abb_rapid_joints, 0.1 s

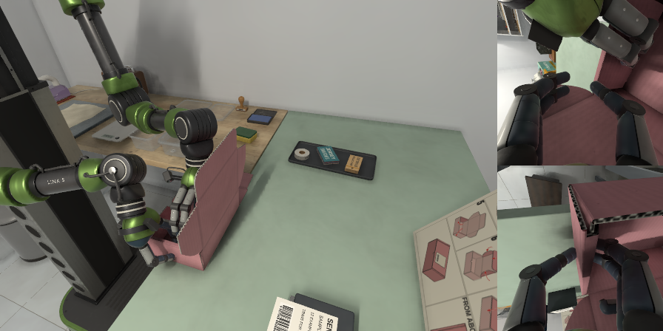R joints -25 -7 104 -36 -89 -62, 479 -108 36, 38 18 -91, -9 98 16, 16, tips 0 -12 141, 12 23 145, -12 20 145. L joints -22 13 92 12 -96 -59, 525 -92 124, 10 -80 -59, -6 58 -81, 30, tips 0 24 146, 12 -23 147, -12 -23 147. Torso joints 701. Base. Camera 818 -402 588, -31 74 -59, 93 36 -4
T_ROB_R: MoveAbsJ [-24.8,-6.7,103.6,-36.4,-89.2,-62.0], vmax, fine, tool0;
T_ROB_R: g_MoveTo 16.0;
T_ROB_R: Set_thumb [0.0,-11.6,140.6];
T_ROB_R: Set_index [11.5,23.0,145.1];
T_ROB_R: Set_middle [-11.5,20.0,145.1];
T_ROB_L: MoveAbsJ [-22.5,12.6,91.6,12.0,-96.3,-58.7], vmax, fine, tool0;
T_ROB_L: g_MoveTo 29.8;
T_ROB_L: Set_thumb [0.0,23.8,145.5];
T_ROB_L: Set_index [11.5,-23.1,147.0];
T_ROB_L: Set_middle [-11.5,-23.1,146.5];
Set_torso [701.2];
Set_base [0.0,0.0,0.0];

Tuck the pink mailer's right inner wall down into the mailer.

T_ROB_R: MoveAbsJ [-24.5,-6.5,102.4,-36.5,-89.0,-62.0], vmax, fine, tool0;
T_ROB_R: g_MoveTo 1.1;
T_ROB_R: Set_thumb [0.0,2.6,134.5];
T_ROB_R: Set_index [11.5,2.6,137.4];
T_ROB_R: Set_middle [-11.5,-3.9,136.1];
T_ROB_L: MoveAbsJ [-24.5,13.9,88.9,12.6,-94.6,-56.5], vmax, fine, tool0;
T_ROB_L: g_MoveTo 29.4;
T_ROB_L: Set_thumb [0.0,23.9,145.5];
T_ROB_L: Set_index [11.5,-22.5,146.9];
T_ROB_L: Set_middle [-11.5,-22.7,147.3];
Set_base [0.2,0.0,0.0];
